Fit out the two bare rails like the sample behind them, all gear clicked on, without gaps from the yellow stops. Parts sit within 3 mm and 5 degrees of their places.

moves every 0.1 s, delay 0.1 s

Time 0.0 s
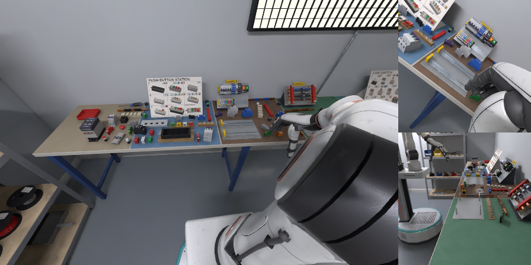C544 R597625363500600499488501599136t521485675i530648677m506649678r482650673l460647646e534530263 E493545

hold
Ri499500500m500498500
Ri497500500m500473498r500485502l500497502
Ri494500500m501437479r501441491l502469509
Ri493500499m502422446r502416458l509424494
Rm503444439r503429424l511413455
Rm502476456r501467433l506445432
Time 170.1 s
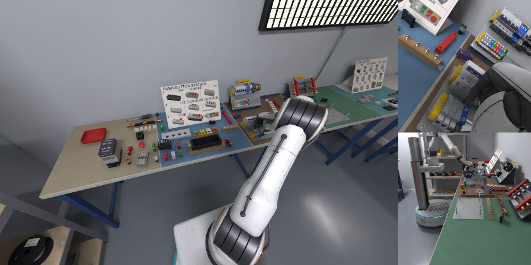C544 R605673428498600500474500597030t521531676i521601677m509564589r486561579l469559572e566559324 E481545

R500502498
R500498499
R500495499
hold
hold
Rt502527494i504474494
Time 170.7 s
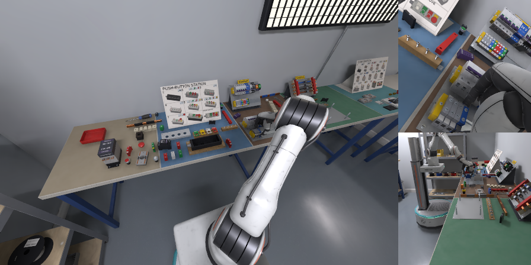C544 R605672427497600499474500597030t521531676i521601678m509564589r486561579l469559572e566559323 E481545

R500497499t500501500i500500501
Rt500499500i500501500
R500498499t500499500i500501500
Rt500499499i500501499
R499498499t500498499i500502499
R499493499t500492500i500507500m500499506r500498505l501498504
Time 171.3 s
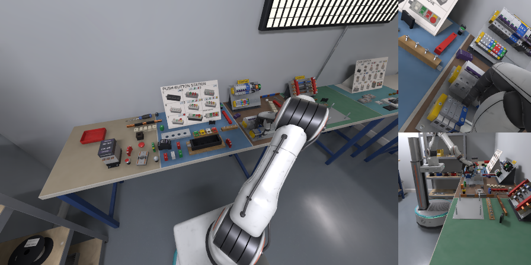C544 R605672427498600500474500597035t521528676i521604678m509564589r486561579l469559572e566559323 E481545

R499486499t500494500i500507500m500498510
R497474498t501497500i501504500m500498511r500497510l501497508
R492463497t501501500i501499500m500500508l500499505
R477460495m500500506r500500505
R460466493r500500503l501500502
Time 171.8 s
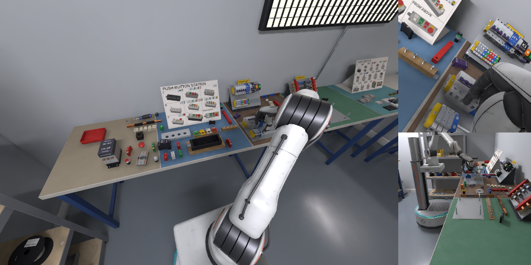C544 R602659426498600500475499597041t522523676i522610678m509562602r486557590l469556580e563554320 E481545

R448481491499499500500r500500503l501500502
R444494490t500501500l501500502
R441501489r500499502l500500503
R442501489500499500500m499500501
R441500489
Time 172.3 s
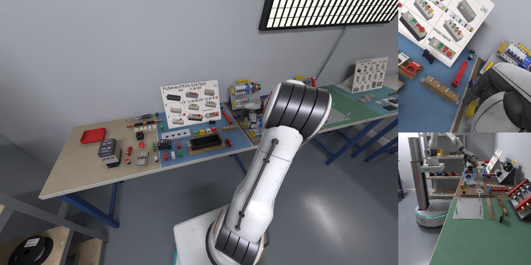C544 R574652422498600499474500597040t522524676i522609678m509561605r486557593l469556583e548542310 E481545

R440500489l501499501
R440501489
R442501489
R442500489500499500500
R443500490
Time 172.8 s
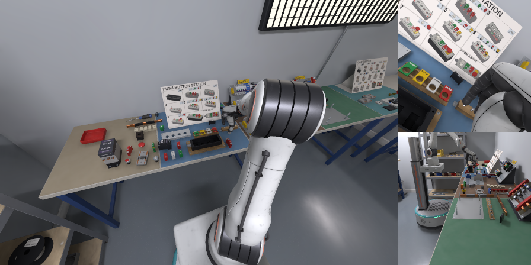C544 R541653416499600500473500596040t522524676i522609678m508561606r486557594l470555585e535536301 E481545

R441501489
R442501489
R441500489500499501500
R441500490
R442500490
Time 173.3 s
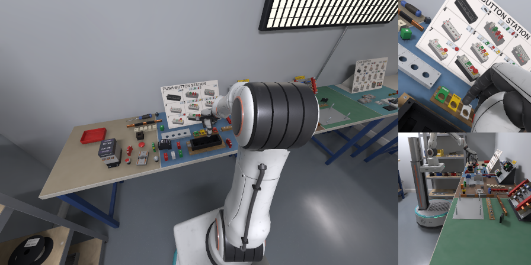C544 R509654411500600500472500596040t522524676i522609678m508561606r486557594l470555585e527533294 E481545

R441500489
R442500489
R442500490500499501500
R442500490
R441500489
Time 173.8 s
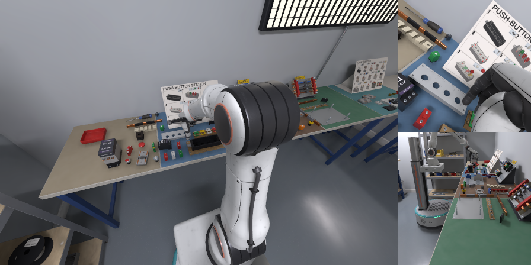C544 R477654406500600500471500596040t522524676i522609678m508561606r486557594l470555585e520533293 E481545

R442501489
R441501489
R442501489
R445501490501499501500
R451501491
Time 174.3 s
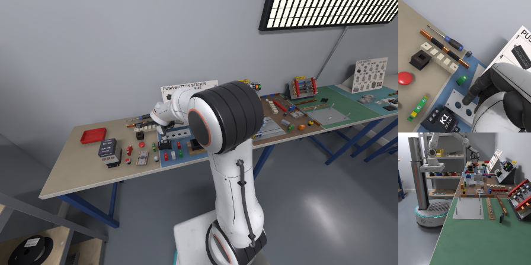C544 R445655400500600500471500596040t522524676i522609678m508561606r486557594l470555585e510536297 E481545

R460500492
R479499495
hold
hold
hold
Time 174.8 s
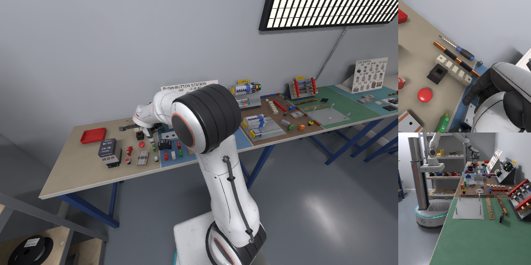C544 R430655398500600501470499595040t522524676i522609678m508561606r486557594l470555585e503539299 E481545

R501499500500500500500
hold
R500506499
R498519497
R496529496
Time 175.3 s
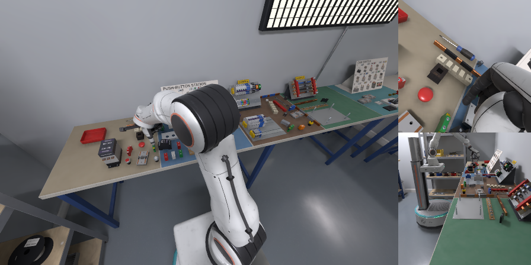C544 R430658398500600501470500595040t522524676i522609678m508561606r486557594l470555585e503539300 E481545

R496534498
R499532499
R501527499
R501516499
hold
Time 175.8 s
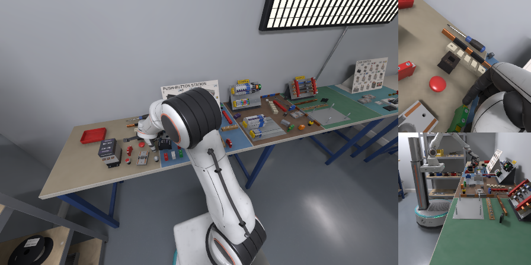C544 R428674397500600500470500595040t522524676i522609678m508561606r486557594l470555585e496544306 E481545

hold
R501498499
hold
hold
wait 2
R503498500
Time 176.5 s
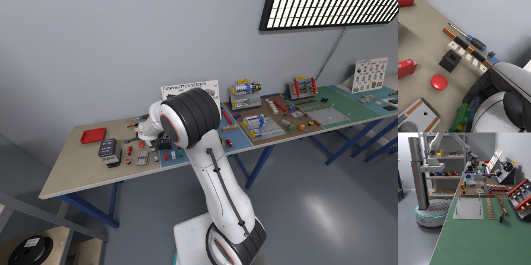C544 R428675397500600501470500595040t522524676i522609678m508561606r486557594l470555585e496544307 E481545

hold
hold
hold
R501499499500501500500t500505500i500496500
hold
R500499499t500505500i500496500
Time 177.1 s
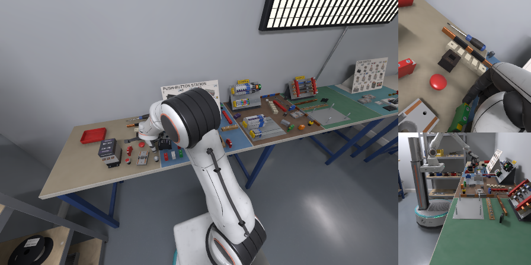C544 R429675397500600500471500596038t522525676i522608678m508561606r486557594l470555585e496544307 E481545

Rt499504500i499496500
Rt499504500i499496500
Rt500499500i499500500
Rt501502500i501496500m500501499r500501499l500500499
Rt501507499i501492499m501500496r500501496l500500497
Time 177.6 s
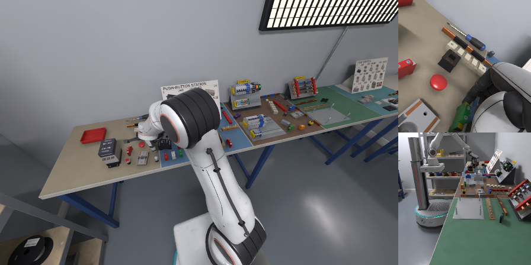C544 R428675397500600501471500596033t521529676i521605678m508561605r486557594l470555585e496544307 E481545

Rt500510498i501489498m501500495r500500496l501501496
Rm500500495r500500496l501501496
R501496499t501511498i501490498m500500495r500500496l501501496
R501479499m500500496r500500496l501501496
R503459500m500500496r500501496
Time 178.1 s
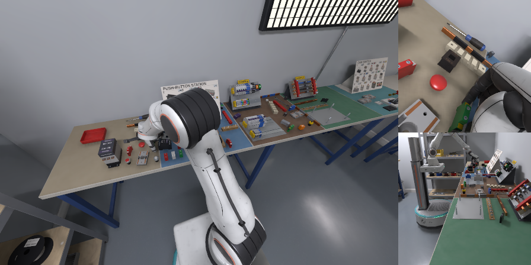C544 R429674397500600500471500596030t521530676i522603678m509562598r486557588l470556579e496544307 E481545

R511447501m500500496r500501496l500501497
R523447502m500500496r499501496l500501497
R541462506m500500496r499501496l500501497
R555480509
R563492511m500501497r500502498l500501498
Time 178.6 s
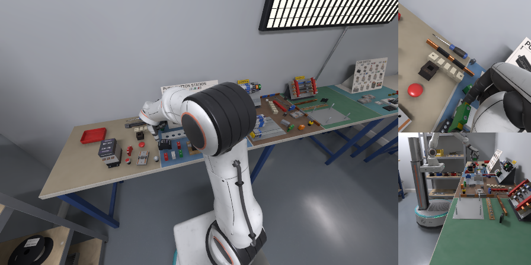C544 R441651399500600501471499596030t522530676i522603678m509562592r486558582l470558574e508536296 E481545

R564497510
R564499510
R564499510m500502499r499502499
R563499510500501499500
R563499510
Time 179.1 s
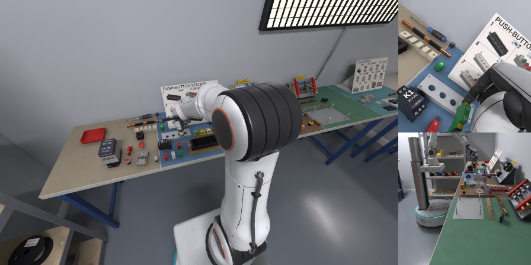C544 R475650405499600500471499596031t522530676i522603678m509564589r486561580l469559573e520533291 E481545

R562499511
R563499511
R564500510
R563500510
R563500510
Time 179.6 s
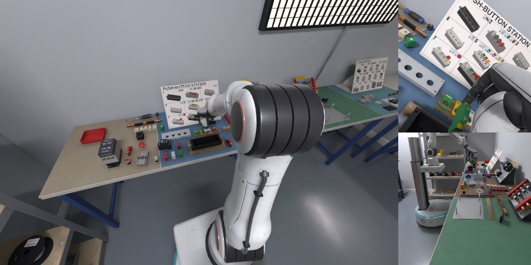C544 R510650411499600500472499596032t522530676i522603678m509564589r485561580l469559573e526532291 E481545

R563499510500501499500
R562499510
R562500510
R561500510
R562499510
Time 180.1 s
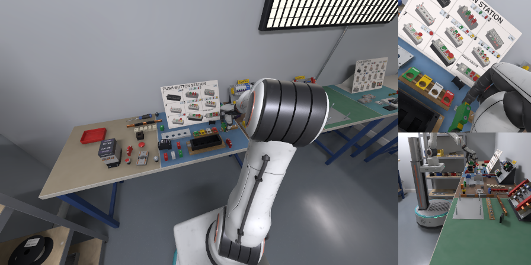C544 R544650417499600500473499596032t522530676i522603678m509564589r485561580l469559573e534535298 E481545

R561499509
R562499509
R562499510
R561499510500501499500
R562500510
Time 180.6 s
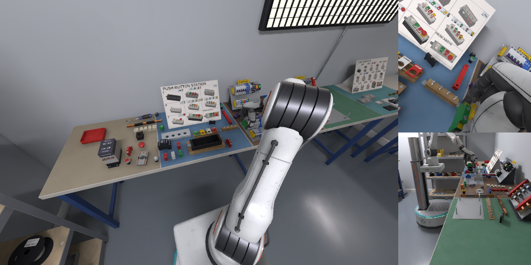C544 R578649422499600500473500596032t522530676i522603678m509564589r485561580l469559573e547541308 E481545

R561501510
R559510509
R551520508
R533530505
R514533502
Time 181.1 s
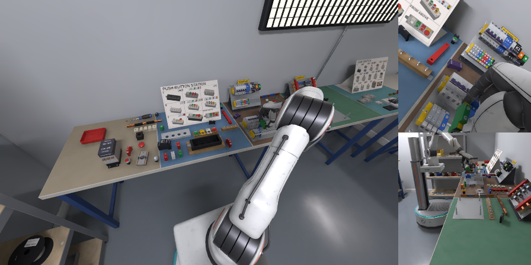C544 R609656427499600499473500596032t522530676i522603678m509564589r485561580l469559573e563554319 E481545

R502522500501501498500
hold
hold
hold
hold
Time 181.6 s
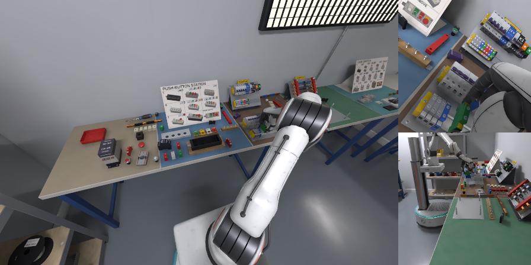C544 R612664428500600500474500597032t522530676i522603678m509564589r485561580l469559573e567559322 E481545

R498500499
R497500499
hold
hold
R495507499
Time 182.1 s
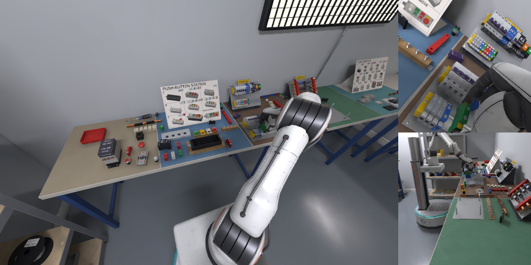C544 R611664428500600500474500597032t522530676i522603678m509564589r485561580l469559573e567558322 E481545

R492515499501500501500t501518497i501484497m500499501
R492518498t502525495i503477495
R496514498i503476495
R497509499t502525494
R498507499
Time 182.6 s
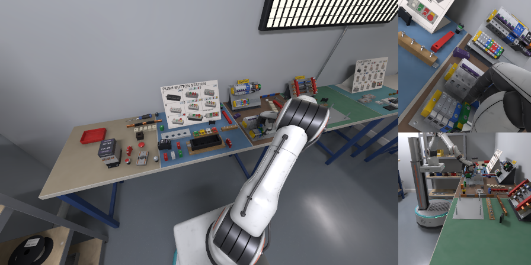C544 R608672428499600501474499597030t522532676i522603678m509564590r485561580l469559573e567560323 E481545

R498505499i503475494m500501499
R497504498
hold
R498502499
hold
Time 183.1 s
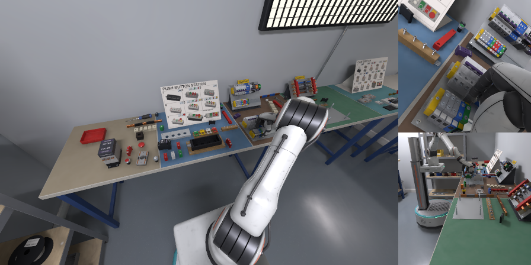C544 R608674428499600501474499596030t521532676i522602678m509564589r485561580l469559573e567560324 E481545

hold
R499504499t504529493i503471493
R499508499t505539489i504462488
R498511499t506540488i505461488
R498514499
R498514499t505541488
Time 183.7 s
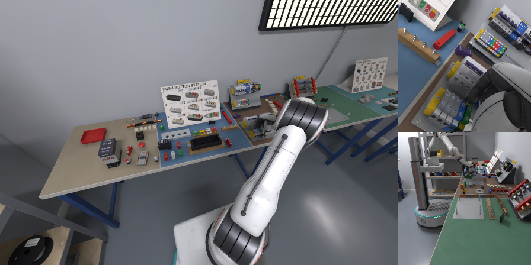C544 R608675428500600501474499596030t521532676i521602678m509564589r485561580l469559573e567561325 E481545

R498515499i505461488
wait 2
R498516499t505548483i507454483
R498517499t505550482i507452482
Rt504550482
Rt503550482i495452481
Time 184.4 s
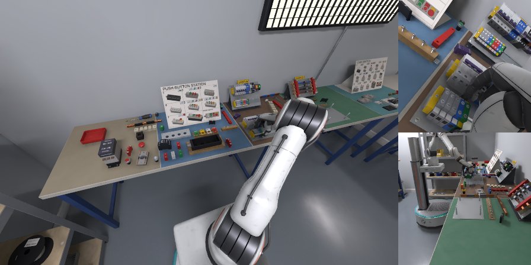C544 R609675429500600501475499597030t524532676i533601678m509564589r485561580l469559573e568561325 E481545

R497515499
hold
R498514500
R498508500
R498502500
R499498500
